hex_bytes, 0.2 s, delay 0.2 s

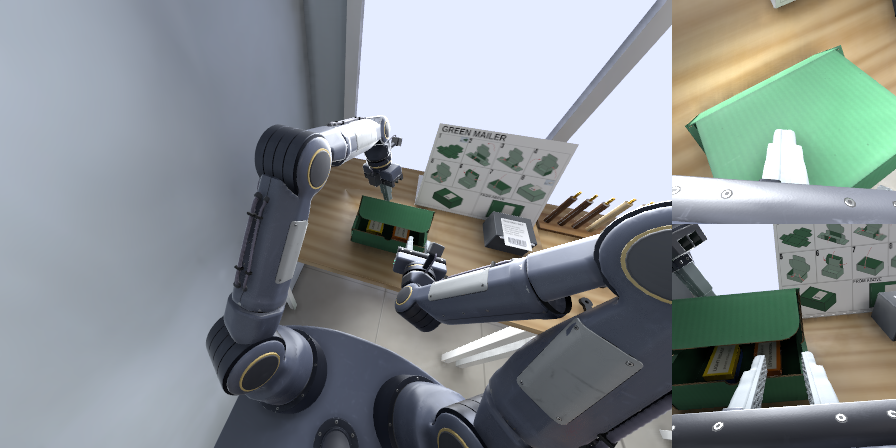R 227 517 335, 31 36 88, 94 0 -33, 35. L 166 514 513, 32 94 -11, 61 -29 -73, 0. Base. Camera 1446, 0 79 62, 100 0 0

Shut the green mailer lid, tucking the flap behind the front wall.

8C46B485981279C7EDADF800800800800800800FF7800800800
